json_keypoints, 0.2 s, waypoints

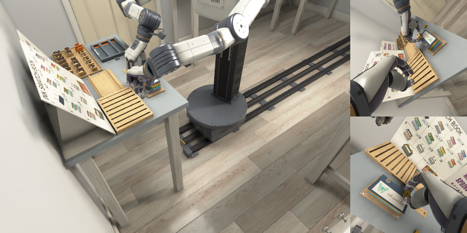R 601 -16 870, 0 1 -100, 99 -10 0, 17, tips 14 31 124, 24 62 125, 7 63 125, -10 43 56, -22 42 51. L 731 168 938, 27 -17 -95, 23 97 -10, 13, tips 15 -33 125, 24 -60 125, 7 -61 126, -10 -40 66, -21 -39 60. Base. Camera 1077 716 1467, -46 -51 -72, -69 72 -6
{"right": {"points": [601.2, -17.5, 990.5, 582.6, -14.5, 870.5, 619.2, -18.3, 870.4], "thumb": [13.9, 30.7, 124.1], "index": [24.0, 61.7, 124.8], "middle": [6.6, 63.4, 125.1], "ring": [-9.7, 43.3, 55.6], "little": [-22.1, 42.1, 50.6]}, "left": {"points": [698.2, 188.2, 1051.6, 735.0, 184.0, 936.3, 727.3, 152.0, 939.8], "thumb": [14.7, -32.7, 124.7], "index": [24.1, -60.5, 125.1], "middle": [6.5, -61.2, 125.6], "ring": [-9.7, -39.8, 66.2], "little": [-21.2, -38.7, 59.9]}, "base": [0.0, 0.0, 0.000]}

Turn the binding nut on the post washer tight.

{"right": {"points": [601.9, -14.7, 989.5, 592.1, -8.3, 869.5, 610.5, -21.0, 869.4], "thumb": [17.8, 39.8, 122.0], "index": [23.0, 57.4, 123.6], "middle": [6.3, 58.9, 123.1], "ring": [-9.8, 42.7, 55.8], "little": [-21.8, 42.1, 50.5]}, "left": {"points": [698.3, 188.8, 1051.4, 735.2, 184.7, 936.1, 727.4, 152.2, 939.6], "thumb": [14.7, -32.5, 124.7], "ring": [-9.7, -39.8, 66.3], "little": [-21.0, -38.7, 59.9]}, "base": [-0.1, 0.0, 0.000]}
